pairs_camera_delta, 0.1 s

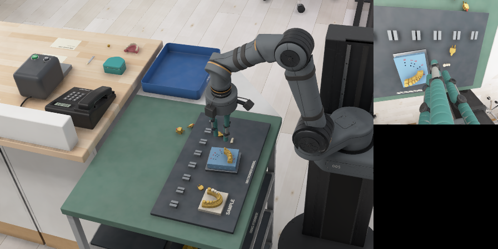R 121 29 1702, 8 66 74, -40 -66 63, 30. Base. Camera 1255, -9 -74 -66

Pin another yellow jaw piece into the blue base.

position x=+0 y=-16 z=+19 rotation rx=+3.1 ry=-13.0 rz=-15.5 grip=+3 | base forward=+0 left=+0 turn_left=+0.0
